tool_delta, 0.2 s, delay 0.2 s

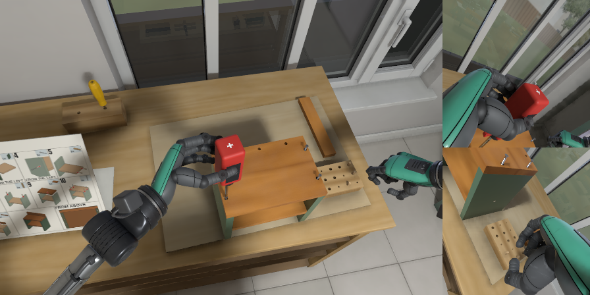R 402 692 287, 0 100 -1, -74 0 68, 10, tips 17 29 106, 18 65 108, 7 43 74, -10 41 66, -21 39 59. L 11 470 249, 95 23 21, 20 7 -98, 35, tips 22 -21 125, 21 -72 126, 5 -70 125, -12 -68 121, -28 -65 109. Base. Camera 880, 1 87 50, 100 -1 0

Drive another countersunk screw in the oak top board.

R499501500500500500501t500500500i500500500m500500500r500500499l500500500 L485500505498499498485t499454479i499528491m499514495r500505499l501500500 B500500500
